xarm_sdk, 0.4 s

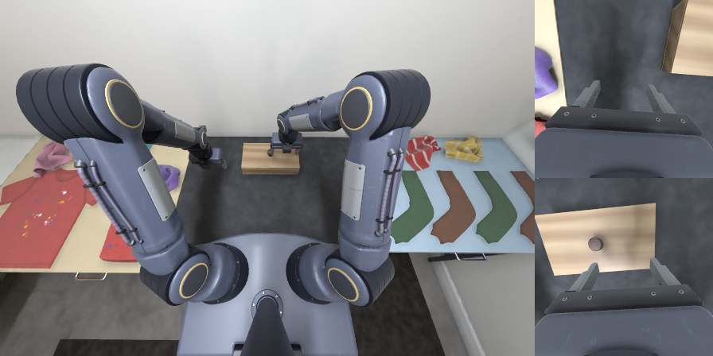R 521 -73 938, 21 0 -98, 0 -100 0, 93. L 462 229 920, 21 0 -98, -1 -100 0, 84. Base. Head 0 60. Camera 40 1 1551, 50 0 -87, 0 -100 0
right.set_servo_cartesian([521.5, -73.2, 938.5, 180.0, -12.0, -0.2])
right.set_gripper_position(721)
left.set_servo_cartesian([461.9, 228.8, 920.2, 179.9, -12.2, -0.8])
left.set_gripper_position(653)
base.move(0.0, 0.0, 0.0)
head.move(0.0, 60.0)

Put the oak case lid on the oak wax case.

right.set_servo_cartesian([483.7, -138.5, 945.8, 180.0, -12.0, -0.5])
right.set_gripper_position(767)
left.set_servo_cartesian([454.8, 228.5, 935.6, 179.9, -12.2, -0.8])
left.set_gripper_position(722)
base.move(-0.1, -0.1, 0.0)
